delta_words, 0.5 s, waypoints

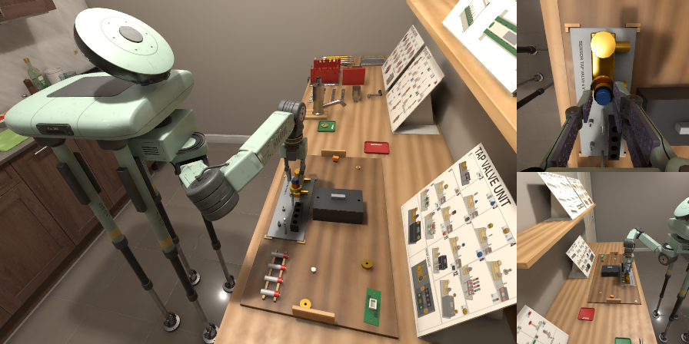R 52 628 786, 0 100 0, 96 0 -27, 29. Base. Camera 727, -7 60 80, 99 12 0

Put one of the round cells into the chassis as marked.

R left 16 up 26 near 60 tipnear 2 cw 17 tipright 3 close 8 B500500500
